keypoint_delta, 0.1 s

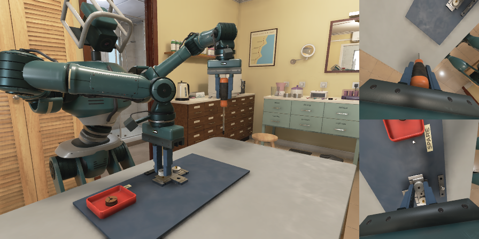R -45 237 526, 0 100 0, -74 0 67, 23. L 156 61 750, 1 100 -1, -95 2 32, 29. Base. Camera 279, 0 19 98, 100 0 0

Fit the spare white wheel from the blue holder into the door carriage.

R500505500483500516517500484 L500500500527499491472500509 B500500500
